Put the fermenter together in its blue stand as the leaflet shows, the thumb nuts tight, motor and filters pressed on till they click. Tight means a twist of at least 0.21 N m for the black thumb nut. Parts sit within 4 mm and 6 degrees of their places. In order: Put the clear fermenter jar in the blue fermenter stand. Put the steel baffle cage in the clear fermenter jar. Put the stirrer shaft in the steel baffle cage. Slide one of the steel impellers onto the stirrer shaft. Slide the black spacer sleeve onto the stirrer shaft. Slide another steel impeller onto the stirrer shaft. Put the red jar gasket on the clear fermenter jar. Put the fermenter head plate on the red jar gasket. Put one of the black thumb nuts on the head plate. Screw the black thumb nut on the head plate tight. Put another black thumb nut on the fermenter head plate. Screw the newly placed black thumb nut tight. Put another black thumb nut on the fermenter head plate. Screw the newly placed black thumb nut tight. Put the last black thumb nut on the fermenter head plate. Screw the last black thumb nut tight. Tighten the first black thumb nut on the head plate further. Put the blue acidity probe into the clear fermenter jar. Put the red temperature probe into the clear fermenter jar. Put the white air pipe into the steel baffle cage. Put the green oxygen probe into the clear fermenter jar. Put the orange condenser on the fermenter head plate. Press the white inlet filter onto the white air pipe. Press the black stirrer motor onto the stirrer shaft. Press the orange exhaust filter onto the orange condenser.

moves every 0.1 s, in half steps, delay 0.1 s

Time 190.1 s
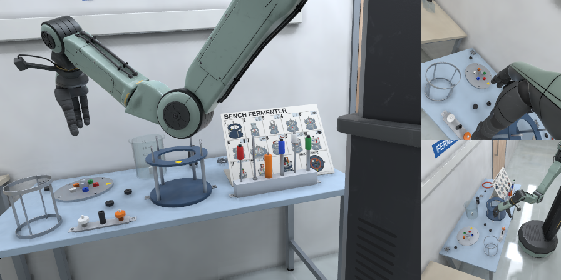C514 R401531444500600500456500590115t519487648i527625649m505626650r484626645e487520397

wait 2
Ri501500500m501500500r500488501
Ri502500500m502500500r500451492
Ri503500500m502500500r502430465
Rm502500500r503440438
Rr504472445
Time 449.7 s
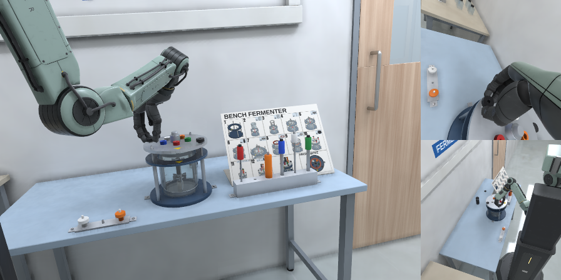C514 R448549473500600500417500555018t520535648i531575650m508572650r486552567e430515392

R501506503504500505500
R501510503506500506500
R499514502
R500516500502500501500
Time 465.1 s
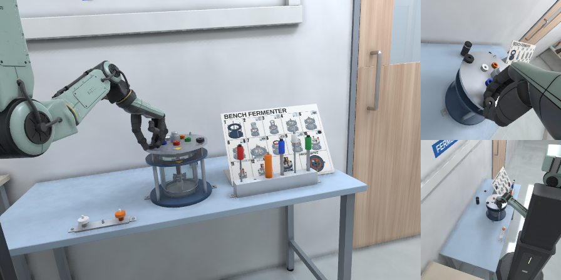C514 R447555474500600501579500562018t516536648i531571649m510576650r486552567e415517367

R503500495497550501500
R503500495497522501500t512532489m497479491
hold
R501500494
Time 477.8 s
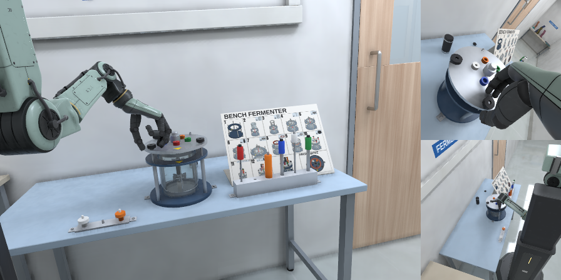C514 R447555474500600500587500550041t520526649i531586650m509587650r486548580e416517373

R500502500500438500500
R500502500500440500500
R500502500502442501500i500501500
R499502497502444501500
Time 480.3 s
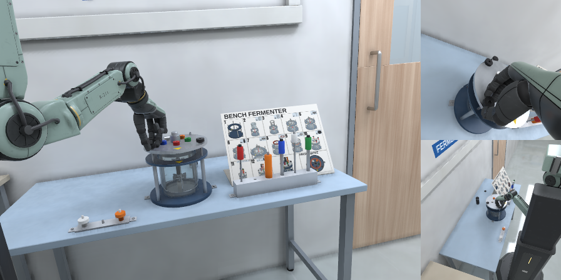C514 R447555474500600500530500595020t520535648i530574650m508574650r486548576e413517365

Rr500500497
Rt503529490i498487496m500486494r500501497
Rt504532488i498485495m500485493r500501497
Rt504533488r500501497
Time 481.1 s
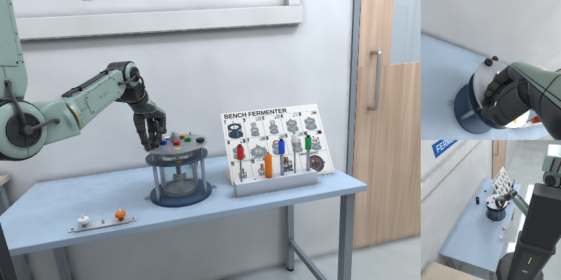C514 R447555474500600500530500595020t520535649i530574650m509574650r486550569e413517365

R500500500500540500500t502528490i498487496m498486494r500502498
R500500500500546500500t503523493i499491497m498488495
R503500499500542500500
R503500499500524500500t507525492i498491497m499485494
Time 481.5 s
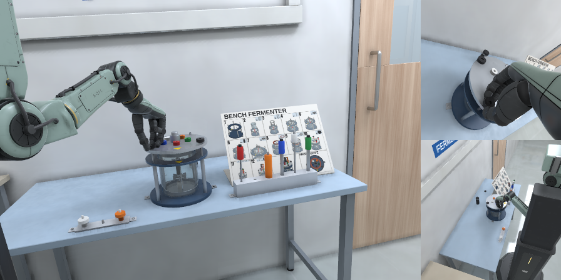C514 R447555474500600500553500585019t516535648i531572649m508575650r486552567e414517364

Rt509528490i498490496m500484493r500500501
Rt510532488i497488495m500483492
hold
R502500501500506500500t510532488m499483492
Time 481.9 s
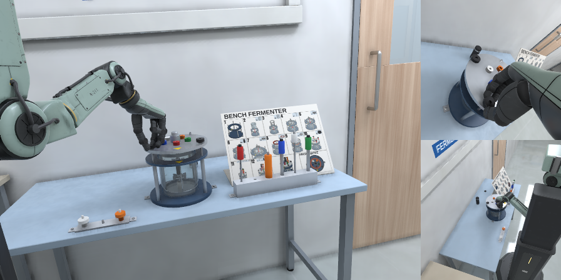C514 R447555474500600501562499579018t515536648i531572649m508575650r486552567e415517365

R502500501500524500500
R503500499499542502500
R503500499497548501500t513532488
R503500499498542499500
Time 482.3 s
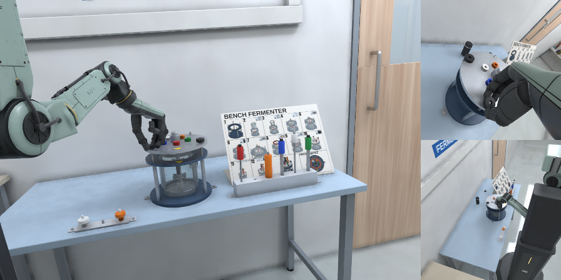C514 R447555474500600501577500564017t512537647i531571649m508575650r486552568e415517367

R504500498500526500500t517531488m499482492
hold
Rt520532488
hold
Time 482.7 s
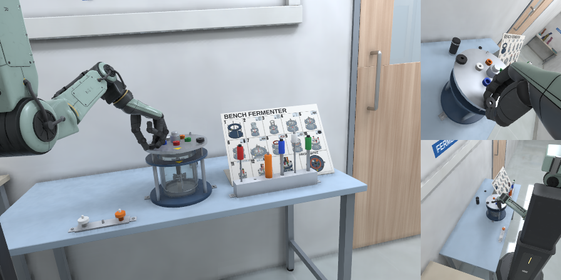C514 R447555474500600501585499552016t510537647i531570648m509575650r486552568e416517370

R505500496497506501500
R503500495497518501500t521532488m498481491
R503500495499526502500
R506500494500520500500t522532487m498480491
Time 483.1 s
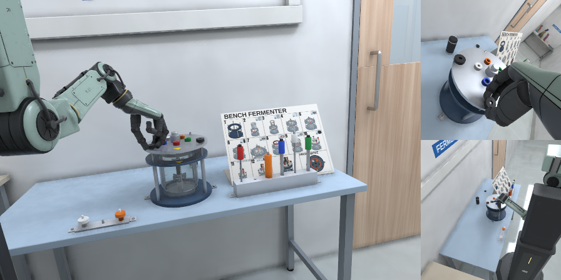C514 R447555474500600500589500546016t511537647i531570648m508576650r486552568e416517372

R506500494
Rt523533487i497490496
R504500498499502502500t516532487i496487495
hold
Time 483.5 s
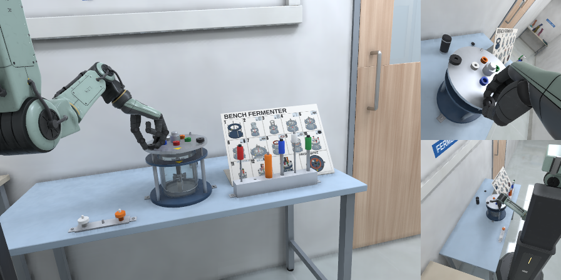C514 R447555474500600501591499541017t520536648i532572649m507574650r486552568e416517373

hold
R503500499500520500500
R504500498500536500500
R503500499499540502500
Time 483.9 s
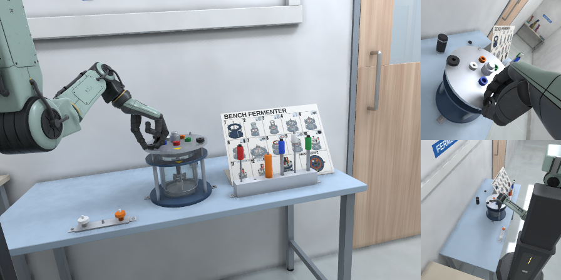C514 R447555474500600501594500533018t520536648i531572649m507574649r486552568e416517375

R503500499497538501500
R502500497498526499500
hold
hold
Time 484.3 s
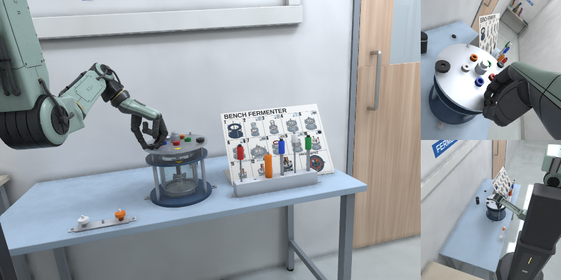C514 R447555475501600501599499514016t523538648i530571648m507575650r486552568e416517381

Rt502527489i498487495m500478490
R500500491497504501500t499527490i498487496
R499498490499514502500t489517494m500483493
R496498491499524502500
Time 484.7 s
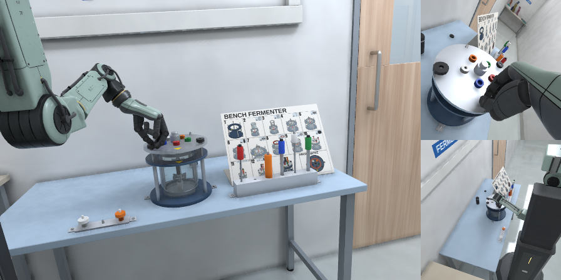C514 R448556475501600501599499511000t536551644i530566648m509572649r486552568e416517382

R494500490497518501500t489517493
R497500489497508501500m498482492
hold
Rt490520491i498488495m498479491
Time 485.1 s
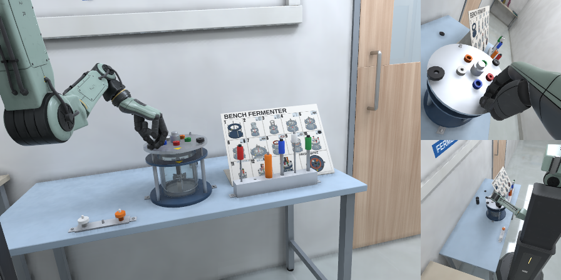C514 R448555475501600501600499500000t534551645i530566648m508574650r486552568e416517386

Rt493519492i498489496m499480492
Rt492509496i499496498m500487494r500498502
Rt491489503i500510501m501502498r500497508
Rt489476504i501517501m501512499r500498507
Rt488474504i501516501m501513499r501498508
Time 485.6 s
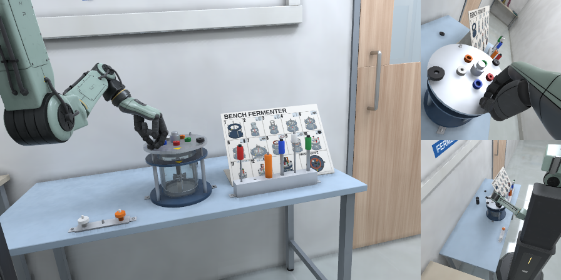C514 R448555475501600501600499500006t533548645i530570649m507576650r486550573e416516386

R497502489t486475502i501514501m501511500r500499506
Rt491490500i500507500m501504500
Rt497499500i500503501r500500502
Rt500504500
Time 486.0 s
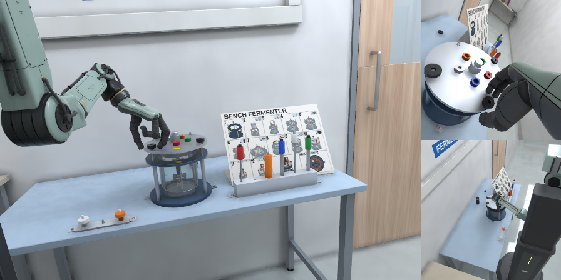C514 R447555473500600500600500500047t518521648i531587650m508587649r486548580e416517385

hold
hold
hold
Ri500500499
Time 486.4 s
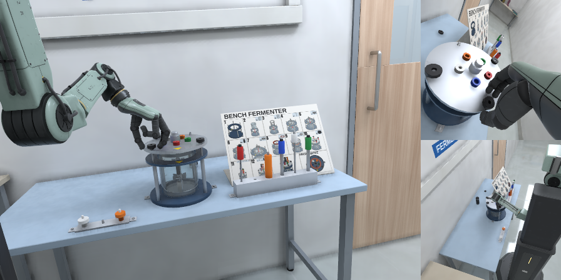C514 R447555474500600500600500500043t519525649i531587650m508587649r487548580e416517385

hold
hold
hold
R500500500500494500500
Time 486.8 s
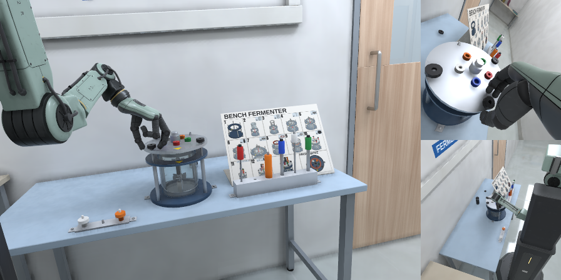C514 R447555474500600500600500500042t519525649i531587649m508587649r487548580e416517385

R500500500500466500500
R500500500500434500500
R501500498502424501500
R499500497502428501500i500500501
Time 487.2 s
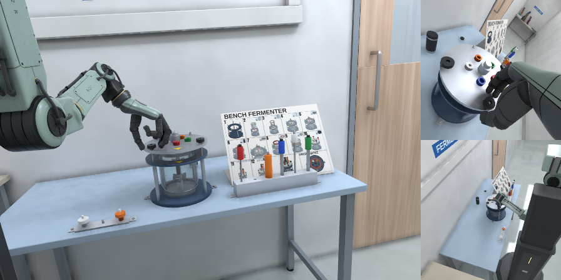C514 R447555474500600499594500533042t519525649i531587649m508587649r487548580e416517378

R501500498502434501500
R500502500502438501500
R499502502502440501500
R498502499500442500500
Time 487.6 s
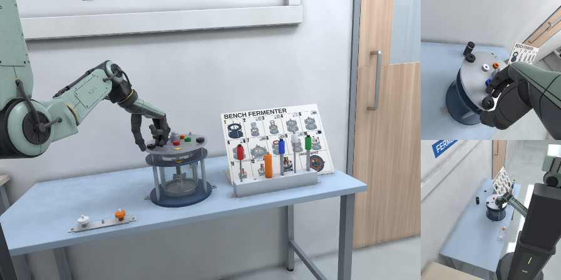C514 R447555474500600500567500574042t519525649i531587650m508587649r487548580e415517367

R501502498500444500500
R500502500502454501500
R500502500502476501500
Ri500499499
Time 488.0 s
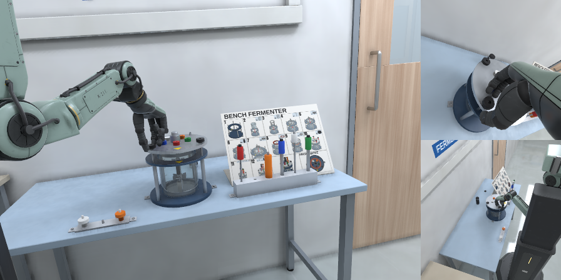C514 R447555474500600500535500594043t519525649i531587650m508587649r487548580e414517365

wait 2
Rt500502500i500498500m500498500
Rt500505500i500497500m500496500
hold
Rt500504500i500497500m500496500
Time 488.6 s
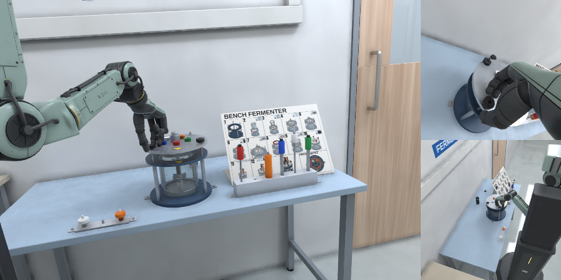C514 R447555474500600500534500594039t519527649i531585649m508585649r487548580e413517364

Rt500504500i500497500m500496500
Rm500496500
Rt500504500i500497500m500496500
Rt500504500i500497500m500496500
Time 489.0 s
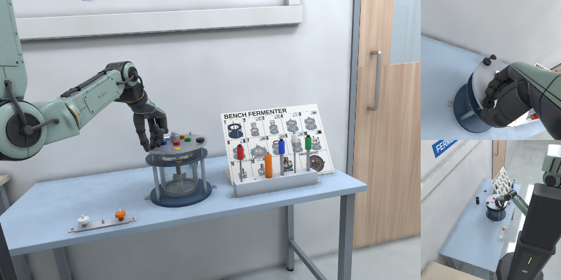C514 R447555474500600500534500594029t519532649i531581649m508580649r487548580e413517364

Rt500504500m500496500
Rt500499500i500497501m500496501
Ri500497501m500499501
Ri500496500m500501500
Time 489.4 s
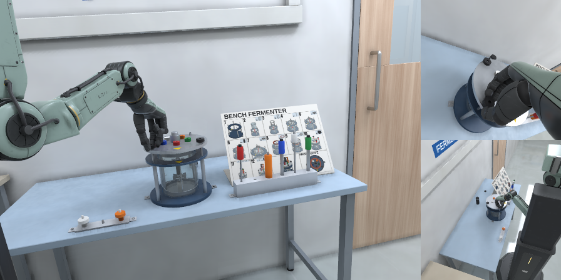C514 R447555474500600500534500594024t519534649i531578650m508576650r487548580e413517364

Ri500494500
Ri500494500
Rt501511497i499495498m499494498r500500499
Rt502524493i498490496m499488496r500500497
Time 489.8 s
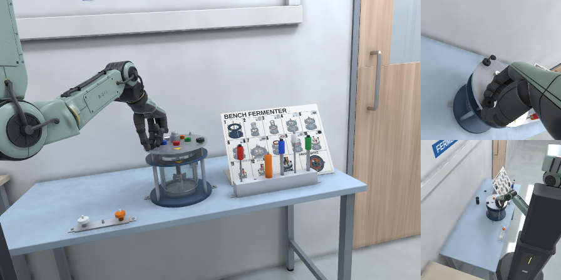C514 R447555474500600501534499594024t519532649i531574651m508577650r487548580e413517364

Rt504534488i497485493m499484493r500500496
Rt504533488i498484494
Ri498483494m499486494r500500496
hold
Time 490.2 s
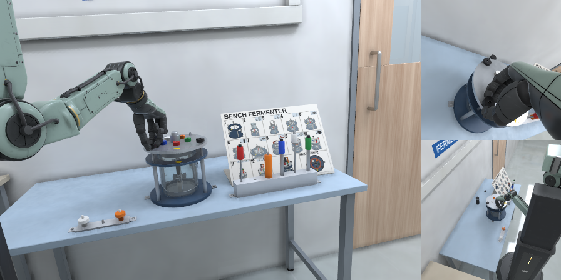C514 R447555474500600500534500594018t519536648i531574650m508573649r487548576e413517364

Rt503527491i497486495m500488495r500500497
Rt502522493i497488496m501491496r500501497
Rr500501497
Rr500501497
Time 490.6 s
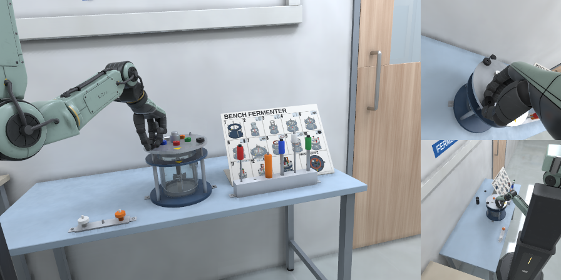C514 R447555474500600500534500594018t519536648i531574650m508573649r487549572e413517364

hold
Rr500501498
R499500502500506500500
R500500500500526500500
R500500500500542500500t503524492m499490496r499501499
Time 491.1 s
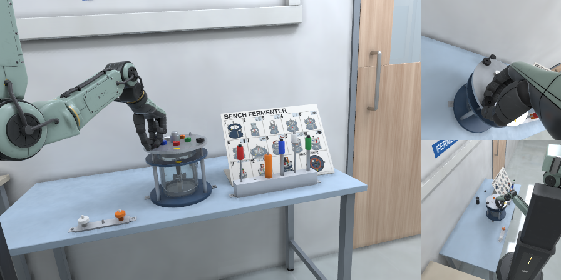C514 R447555474500600500536500593018t519536648i531574650m508573649r487550569e413517364

R500500500498546499500t504523493
R502500501498540499500t507524493m499488496
R503500499500522500500t510527491i497486495m499486494
Rt512531489i497486494m499485493
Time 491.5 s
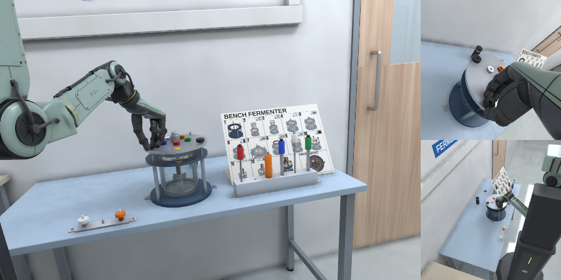C514 R447555474500600500563500577018t513536648i531572649m508574649r486551568e415517365

Rt513533488i497485494m499484493
Rt514533488
R503500499500510500500
R503500499500528500500
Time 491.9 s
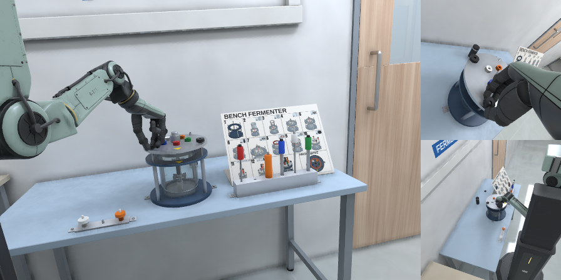C514 R447555474500600500566500575017t513536648i532572649m508574649r486551568e415517365

R501500498500542500500t515533488
R501500498498548499500
R501500498497542501500t518532488m499483492
R501500498499524502500t520532488
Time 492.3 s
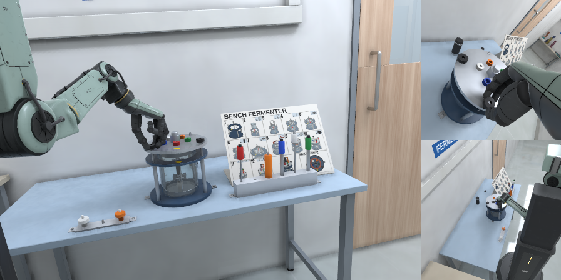C514 R447555474500600500585500553016t510537647i532571649m508574650r486551568e416517369

hold
Rt522532488i496484494m499485493
hold
hold
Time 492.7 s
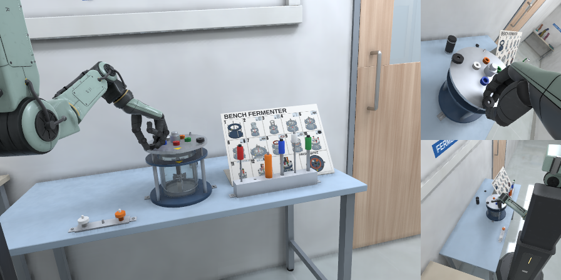C514 R447555473500600500588500548015t511538647i533572649m508572649r486551568e416517371

Rt513518495i497491497m499492497
Rt501502500i499499500m500499500
Rt500499500i500501500m500501500
R499500502m501501500
Rt502500500i500501500m501501500
Rt502499500i500501500m500501500
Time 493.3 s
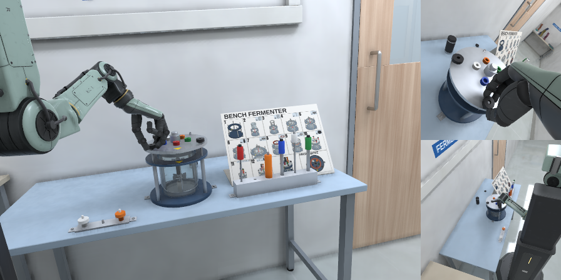C514 R447555474500600500588500547019t509536647i533574649m508574649r486551568e416517372

Rt502496500i500505500m500505500
Rt506492501i500510500m500510500r500498505
Rt509488501i498513500m500515500r501497508
Rt507493501i498508500m500509500r501497508
